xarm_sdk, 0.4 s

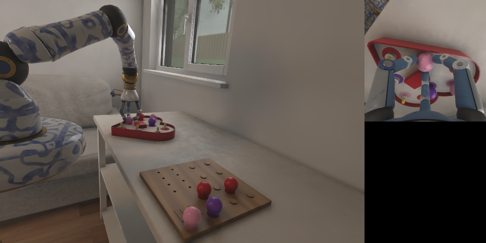R 411 428 65, 0 1 -100, 85 52 0, 38, tips 0 -28 146, 23 13 146, -23 13 146. Camera 287 -603 352, 36 89 -27, 93 -36 8
arm.set_servo_cartesian([411.2, 428.5, 64.8, 179.9, -0.4, 121.4])
arm.set_gripper_position(225)
arm.move_thumb(0.0, -28.0, 146.1)
arm.move_index(22.6, 12.9, 146.0)
arm.move_middle(-22.9, 13.4, 146.2)

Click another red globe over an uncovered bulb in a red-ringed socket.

arm.set_servo_cartesian([418.2, 388.8, 98.5, 179.8, -0.5, 120.3])
arm.set_gripper_position(337)
arm.move_thumb(0.0, -36.4, 146.1)
arm.move_index(31.2, 18.1, 146.0)
arm.move_middle(-31.1, 18.1, 146.2)
